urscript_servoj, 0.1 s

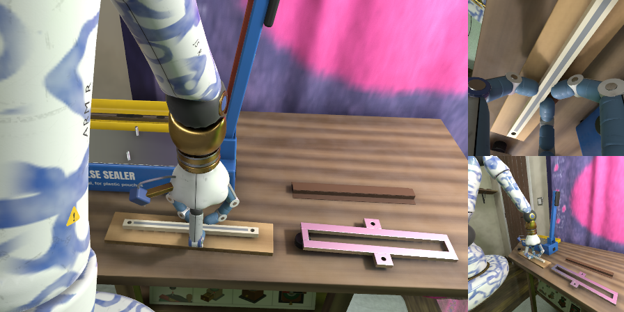R joints 12 15 4 135 -2 29 -14, 372 -50 12, 0 0 -100, 99 12 0, 15, tips 0 -18 132, 12 8 131, -12 8 131. Torso joints 447. Base. Camera -34 -162 527, 75 12 -65, 18 -98 3
servoj([0.2176, 0.2653, 0.0641, 2.3631, -0.0344, 0.5089, -0.2462])
rq_move(228)
set_thumb([0.000, -0.018, 0.132])
set_index([0.012, 0.008, 0.131])
set_middle([-0.012, 0.008, 0.131])
set_torso([0.447])
set_base([0.000, 0.000, 0.0000])

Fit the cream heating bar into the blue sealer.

servoj([0.2206, 0.2288, 0.0669, 2.3549, -0.0285, 0.5536, -0.2518])
rq_move(255)
set_thumb([0.000, -0.012, 0.129])
set_index([0.008, 0.004, 0.128])
set_middle([-0.008, 0.004, 0.128])
